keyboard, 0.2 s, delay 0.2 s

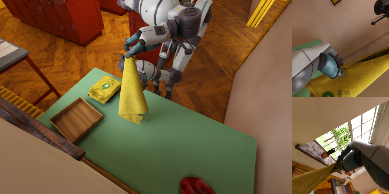R -54 358 471, -73 68 10, -61 -57 -56, 0, tips 23 51 154, 33 68 156, 5 60 154. L -35 654 536, -7 -1 -100, -100 0 7, 13, tips 21 -40 153, 30 -72 155, 6 -76 154. Base. Camera 974, 2 82 58, 100 -2 0

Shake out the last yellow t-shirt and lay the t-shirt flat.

L> x13 thumb 0 -3 0 index 0 2 0 middle 0 3 0
